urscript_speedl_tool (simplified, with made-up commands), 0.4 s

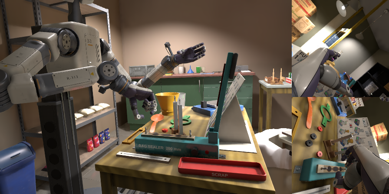R -2 193 730, 34 91 -25, 75 -11 65, 20, tips 17 23 106, 17 71 107, 6 44 74, -10 40 66, -21 39 60. L 220 -63 1012, -7 -12 -99, -97 22 4, 96, tips 15 12 123, 21 -106 124, 4 -106 125, -13 -107 122, -28 -104 102. Base. Camera 317, -1 16 99, 100 6 0

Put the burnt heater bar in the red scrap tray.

right: speedl(in_tool([-0.075, 0.042, 0.094, -0.18, -0.22, -0.63]), a=5)
right: rq_move(203)
right: set_thumb([0.000, 0.000, 0.000])
right: set_index([0.000, 0.000, 0.000])
right: set_middle([0.000, 0.000, 0.000])
right: set_ring([0.000, 0.000, 0.000])
right: set_little([0.000, 0.000, 0.000])
left: speedl(in_tool([0.000, 0.000, 0.000, 0.00, 0.00, 0.00]), a=5)
left: rq_move(0)
left: set_thumb([0.000, 0.000, 0.000])
left: set_index([0.000, 0.000, 0.000])
left: set_middle([0.000, 0.000, 0.000])
left: set_ring([0.000, 0.000, 0.000])
left: set_little([0.000, 0.000, 0.000])
set_base([0.000, 0.000, 0.000])
